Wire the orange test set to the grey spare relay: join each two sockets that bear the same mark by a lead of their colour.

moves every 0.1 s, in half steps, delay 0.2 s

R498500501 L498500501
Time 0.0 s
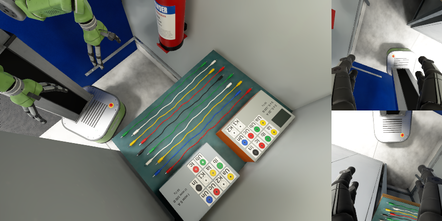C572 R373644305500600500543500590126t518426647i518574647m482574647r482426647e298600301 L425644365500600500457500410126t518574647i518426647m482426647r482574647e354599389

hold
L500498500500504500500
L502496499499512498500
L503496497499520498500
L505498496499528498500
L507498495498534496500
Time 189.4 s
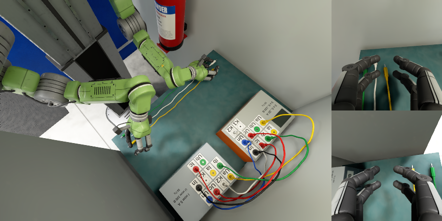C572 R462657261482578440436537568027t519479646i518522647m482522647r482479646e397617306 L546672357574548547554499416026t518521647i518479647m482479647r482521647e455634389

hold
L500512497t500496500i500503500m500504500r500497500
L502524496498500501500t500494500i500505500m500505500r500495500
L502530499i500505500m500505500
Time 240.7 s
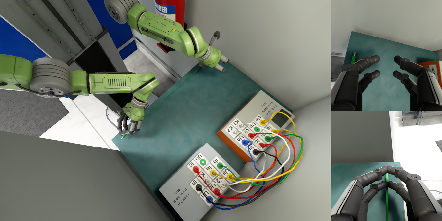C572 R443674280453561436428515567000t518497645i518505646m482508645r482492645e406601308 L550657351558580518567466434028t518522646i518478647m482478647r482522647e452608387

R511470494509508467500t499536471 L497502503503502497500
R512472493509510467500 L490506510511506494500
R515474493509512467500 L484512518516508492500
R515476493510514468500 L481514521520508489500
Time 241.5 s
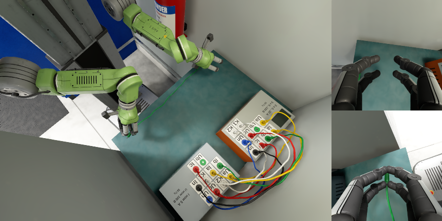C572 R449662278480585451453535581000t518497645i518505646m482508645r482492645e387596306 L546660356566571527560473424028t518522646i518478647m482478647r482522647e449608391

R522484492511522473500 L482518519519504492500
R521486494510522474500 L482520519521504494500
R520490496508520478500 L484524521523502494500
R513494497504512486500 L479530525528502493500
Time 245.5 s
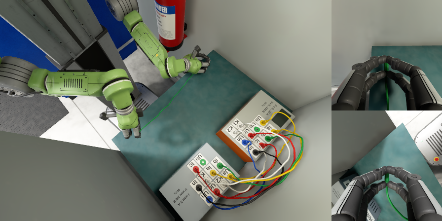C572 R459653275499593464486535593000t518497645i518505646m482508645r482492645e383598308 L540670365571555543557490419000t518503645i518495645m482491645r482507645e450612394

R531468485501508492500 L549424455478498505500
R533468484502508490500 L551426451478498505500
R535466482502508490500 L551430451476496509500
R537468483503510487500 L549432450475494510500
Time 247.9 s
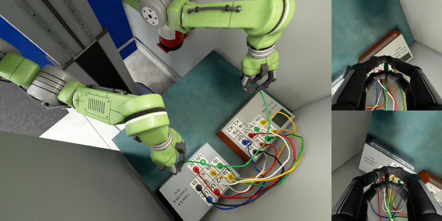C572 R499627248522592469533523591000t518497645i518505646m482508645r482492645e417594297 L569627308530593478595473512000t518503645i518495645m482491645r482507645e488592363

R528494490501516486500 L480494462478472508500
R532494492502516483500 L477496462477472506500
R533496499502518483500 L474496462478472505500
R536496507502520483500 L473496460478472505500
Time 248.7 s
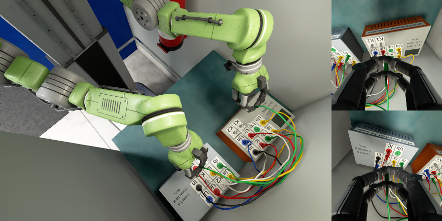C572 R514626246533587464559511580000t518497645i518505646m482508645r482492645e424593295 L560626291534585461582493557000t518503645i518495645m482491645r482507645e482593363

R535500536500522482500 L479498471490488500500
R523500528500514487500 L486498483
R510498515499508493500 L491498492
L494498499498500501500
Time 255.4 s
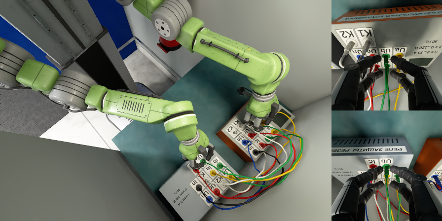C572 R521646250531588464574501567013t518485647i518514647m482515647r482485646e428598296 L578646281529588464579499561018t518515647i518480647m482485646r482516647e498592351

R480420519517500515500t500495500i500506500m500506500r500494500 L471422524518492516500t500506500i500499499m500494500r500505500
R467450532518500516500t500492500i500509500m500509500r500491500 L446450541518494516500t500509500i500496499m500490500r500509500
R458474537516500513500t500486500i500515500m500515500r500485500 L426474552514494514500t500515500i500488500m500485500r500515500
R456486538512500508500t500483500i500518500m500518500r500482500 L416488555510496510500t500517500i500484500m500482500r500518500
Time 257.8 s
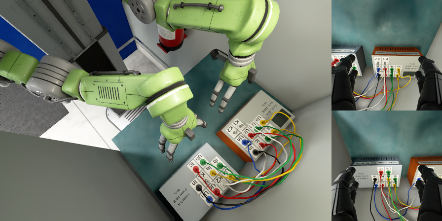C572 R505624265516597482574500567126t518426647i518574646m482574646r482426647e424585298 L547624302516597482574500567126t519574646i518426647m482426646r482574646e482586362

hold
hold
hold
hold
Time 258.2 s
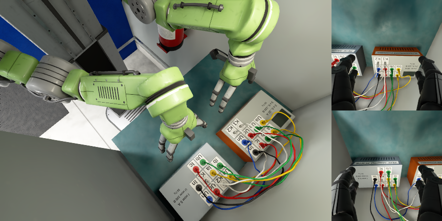C572 R505624265516597482574500567126t518426647i518574646m482574646r482426647e424585298 L547624302516597482574500567126t519574646i518426647m482426646r482574646e482586362

hold
hold
hold
hold
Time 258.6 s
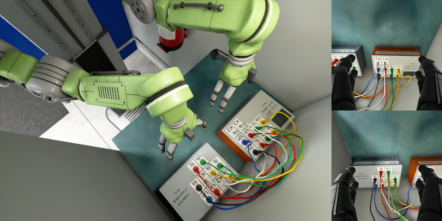C572 R505624265516597482574500567126t518426647i518574646m482574646r482426647e424585298 L547624302516597482574500567126t519574646i518426647m482426646r482574646e482586362

done
